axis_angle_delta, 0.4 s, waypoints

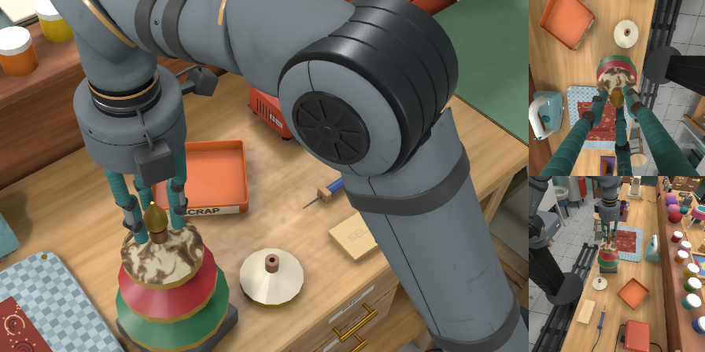R 547 1 290, -1 0 -100, -67 -74 0, 36. Camera 142 171 890, 48 -40 -78, -63 -78 1

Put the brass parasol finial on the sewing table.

position: 0.0 0.0 0.1; rotation: 0.00 0.00 -1.00 50.8
